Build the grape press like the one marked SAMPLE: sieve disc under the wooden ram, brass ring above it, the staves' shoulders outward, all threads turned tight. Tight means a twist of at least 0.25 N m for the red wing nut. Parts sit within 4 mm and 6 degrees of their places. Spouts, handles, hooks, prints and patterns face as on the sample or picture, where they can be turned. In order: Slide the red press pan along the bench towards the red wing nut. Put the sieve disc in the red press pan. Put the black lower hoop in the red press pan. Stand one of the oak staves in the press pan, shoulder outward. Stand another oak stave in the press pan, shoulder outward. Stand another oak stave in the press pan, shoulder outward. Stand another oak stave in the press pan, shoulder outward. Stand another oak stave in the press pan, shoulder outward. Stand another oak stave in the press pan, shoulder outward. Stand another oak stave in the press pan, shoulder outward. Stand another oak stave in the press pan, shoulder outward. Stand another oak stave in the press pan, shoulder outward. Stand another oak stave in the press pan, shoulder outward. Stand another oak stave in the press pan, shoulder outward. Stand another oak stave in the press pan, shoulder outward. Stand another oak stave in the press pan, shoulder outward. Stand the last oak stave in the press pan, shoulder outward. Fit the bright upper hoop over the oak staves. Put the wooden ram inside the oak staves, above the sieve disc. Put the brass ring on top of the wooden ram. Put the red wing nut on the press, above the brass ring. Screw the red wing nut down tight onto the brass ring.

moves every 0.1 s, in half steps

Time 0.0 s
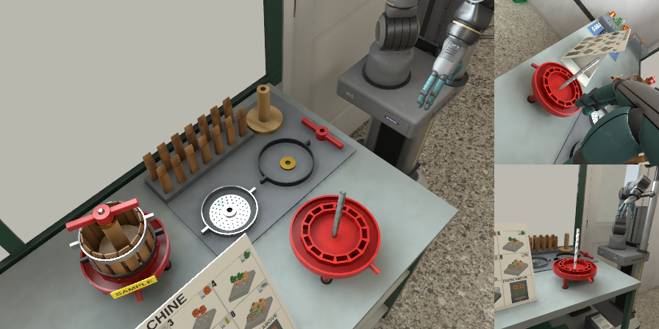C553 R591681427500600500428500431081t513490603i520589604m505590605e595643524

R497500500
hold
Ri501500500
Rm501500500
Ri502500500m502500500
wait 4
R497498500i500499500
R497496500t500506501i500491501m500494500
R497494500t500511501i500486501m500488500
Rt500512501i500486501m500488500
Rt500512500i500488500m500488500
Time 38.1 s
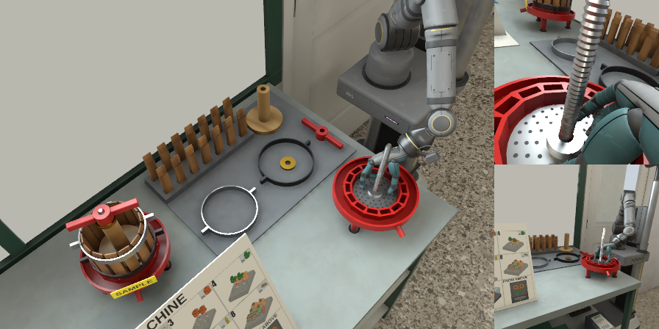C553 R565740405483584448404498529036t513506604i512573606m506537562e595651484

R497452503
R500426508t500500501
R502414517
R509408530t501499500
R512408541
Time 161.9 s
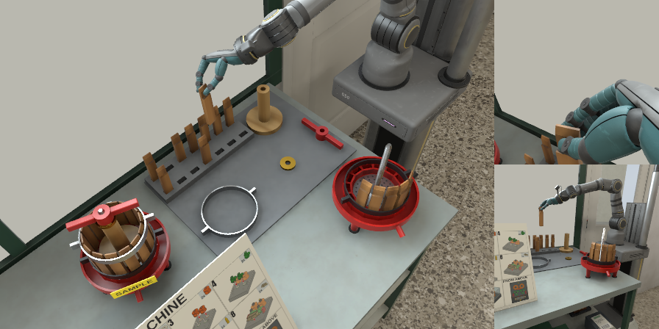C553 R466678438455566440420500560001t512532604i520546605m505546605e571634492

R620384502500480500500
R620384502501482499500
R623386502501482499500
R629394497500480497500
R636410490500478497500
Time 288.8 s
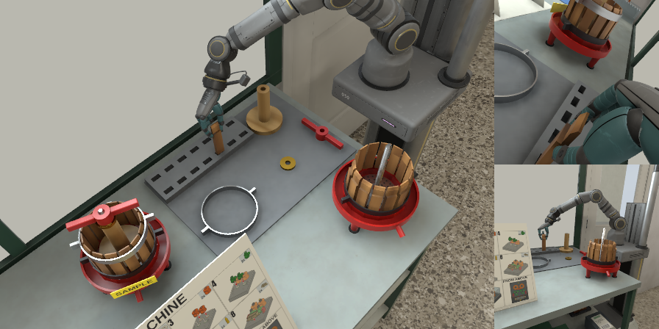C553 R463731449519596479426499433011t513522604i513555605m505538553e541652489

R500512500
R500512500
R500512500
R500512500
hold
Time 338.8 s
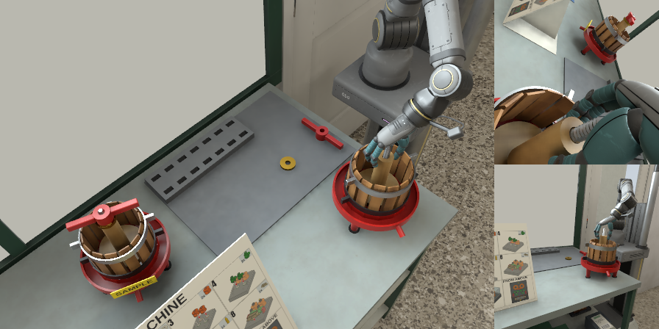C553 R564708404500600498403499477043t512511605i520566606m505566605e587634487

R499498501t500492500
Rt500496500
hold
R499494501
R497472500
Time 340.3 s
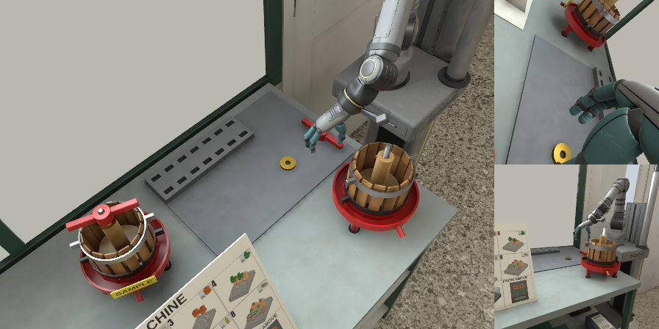C553 R531720425500600499403500477058t512504605i520574606m505575605e584632496

R399596568
R403600567
R412600561e468524428
R435596545501500499500e474530420
R461582526
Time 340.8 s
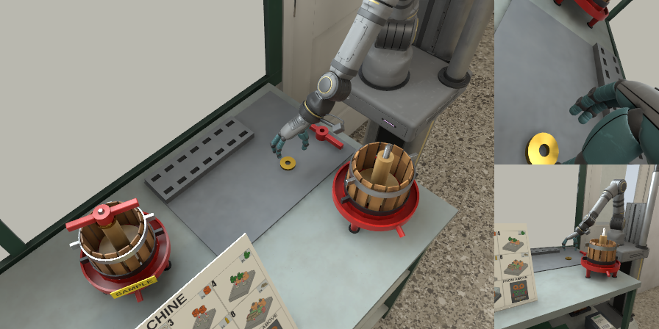C553 R513741438501600500403500477058t512504605i520574606m505575605e577635484

R483552511
R493524504
hold
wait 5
R500498500
hold
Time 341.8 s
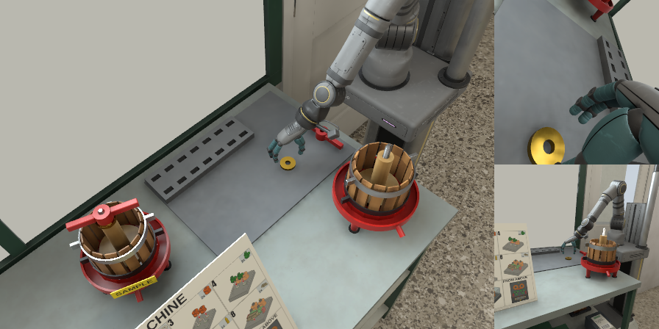C553 R512746439500600500403500477058t512504605i520574606m505575605e577638477

hold
hold
R499516501
R499534501
R499548501
R499548501
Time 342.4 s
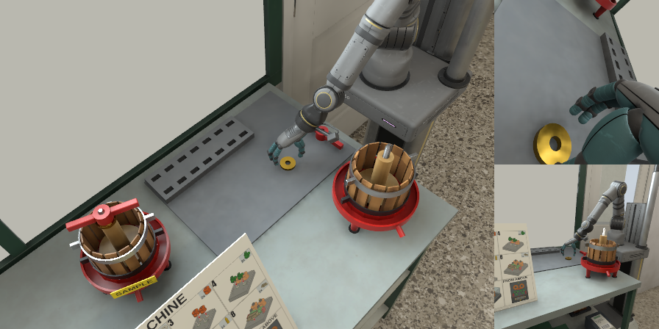C553 R512750439500600500403500477058t512504605i520574606m505575605e577641472

R499534501
hold
hold
hold
R500502500500500500500t501502500i500499500m500497500
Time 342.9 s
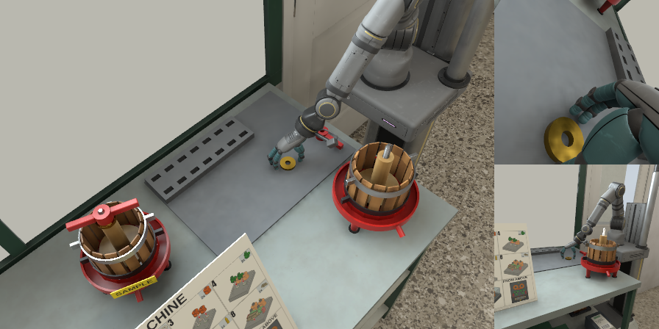C553 R512754439500600500403500477058t512504605i520574606m505575605e575643470

Rt501504500i500496500m500495500
Rt500504500
Rt500504500i500496500m500495500
Rt500504500i500496500m500495500
Rt500504500i500496500m500495500
Rt500504500i499495500m500495500
Rt500504500i499495500m500495500
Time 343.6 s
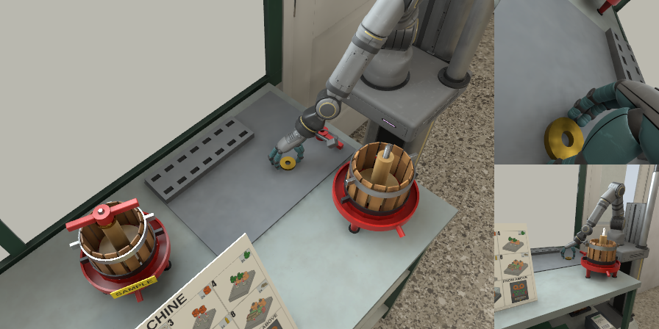C553 R512754439500600500403500477047t513509605i520568606m505569605e574643470

Rt500504500i500495500m500495500
Rt500504500i500495500m500495500
Rt500504500i500495500m500495500
Rt500504500i500494500m500495500
Rt500499500i500494500m500500499
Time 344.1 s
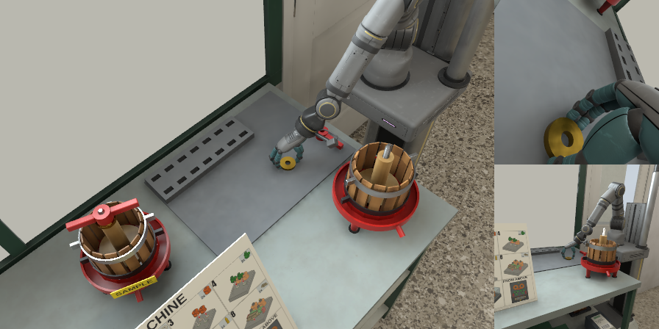C553 R512754439500600500403500477040t513512605i520565606m505564606e574643470

R500502500t500499500i500493500
Rt500504499i499496499m500498499
Rt501512498i499494498m500494499
Rt501518497i499491498m500492499
Rt501517497i499490498m500492498
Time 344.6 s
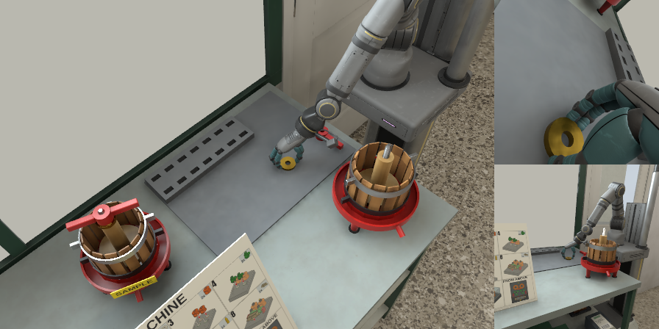C553 R512754439500600500403500477038t513513604i520563605m505563605e574643470

Rt501517497m500491498
hold
hold
R500476500
R504448496500502500500e532476528
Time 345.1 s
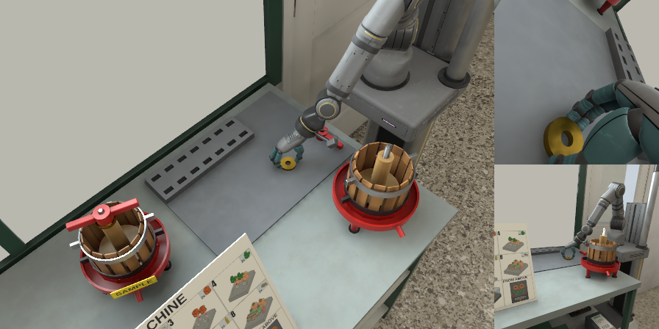C553 R512754439500600500403500477037t513513604i520563605m506562605e575643470

R515414486499506501500t501514498i499492499m500493498
R527394480500512500500t500512499i499493499m500494499
R542376471501518499500t500514498
R555364465500522497500t501516497i499492498m499493498
R562358461500524497500t501518497m499492498
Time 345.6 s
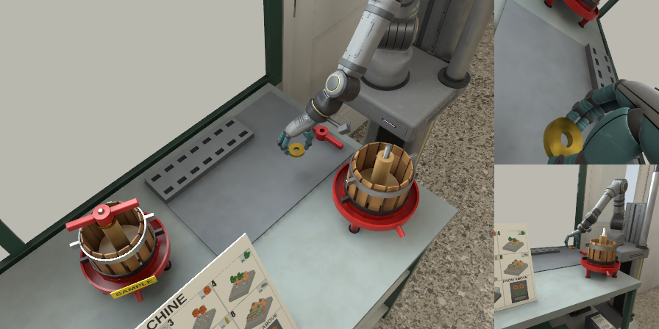C553 R518731434499600500401499486037t512513604i520562605m505562605e580634488

R563356459501524499500i499491498
R563356457501522499500t501517497
R566358454501522499500
R575366448500524500500
R585378442500526500500
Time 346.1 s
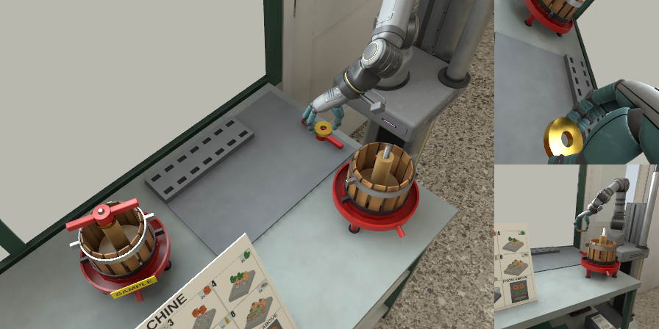C553 R533701425500600500400500503037t512513604i520562605m505562605e584632498

R598402429500528500500
R611426420500530500500
R617460417500530500500
R613486421500526500500
R587514440500518500500
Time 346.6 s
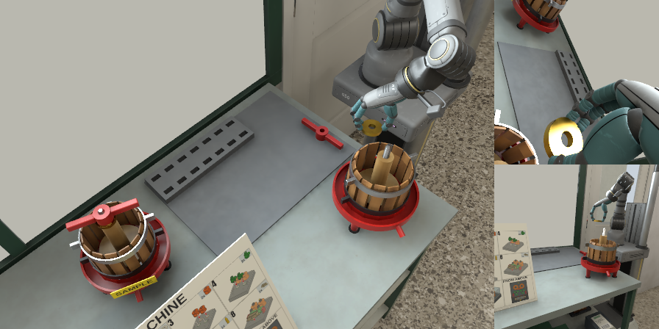C553 R557686409500600500403500524037t512513604i520562605m505562605e587635484

R555530462500510500500e521520450
R525528482
R509516495
hold
hold
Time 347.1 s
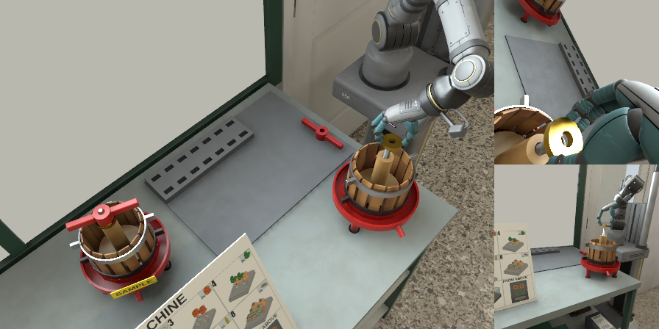C553 R564691404500600500404500529037t512513604i520562605m505562605e590637477

hold
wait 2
R496498501m500491497
hold
hold
R494504503507500499500
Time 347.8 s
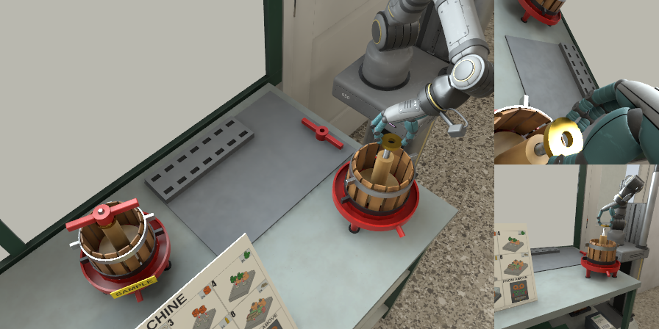C553 R564691404500600500404500529037t512513604i520562605m505562605e590637477

R493510501513500496500
R493518501
R494522500
R497524503
R497528503
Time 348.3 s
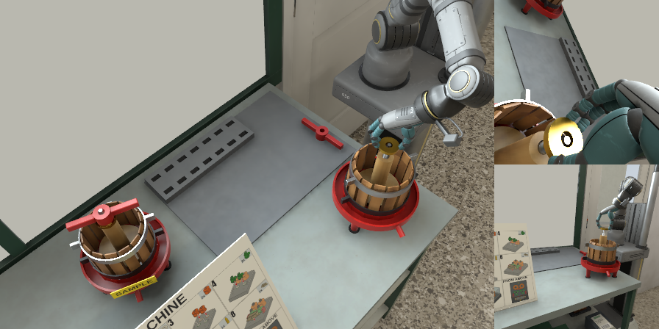C553 R563695404501600505404500529037t513513604i520562605m505562605e590639475

R499534501
R497536500
R497532500
R499524501
R499514501
